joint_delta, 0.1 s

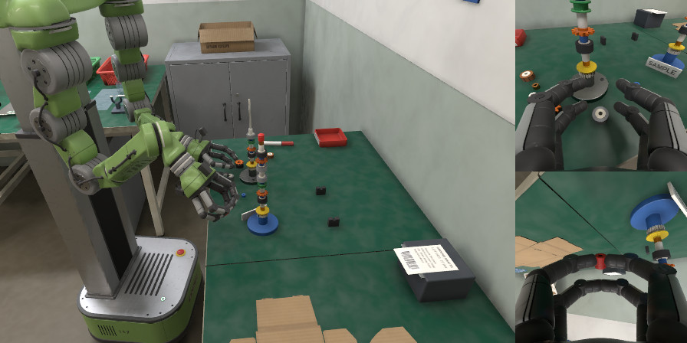R joints 17 -24 33 120 151 97 61, 501 -327 125, 71 -22 -67, 30 95 0, 7, tips 19 -11 130, 18 12 130, -18 5 129, -18 -5 130. L joints -51 -33 18 114 113 60 -50, 439 -8 56, 91 -17 -37, -18 -98 0, 37, tips 18 27 147, 18 -27 147, -18 -27 146, -18 27 146. Torso joints 640. Base. Camera 648 -979 678, -10 83 -55, 99 10 -2

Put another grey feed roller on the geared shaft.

R500500500500500500500493t499515490i501474479m500476481r500524481 L499501497496497496507499t500500500i500500500m500500500r500500500 B500500500
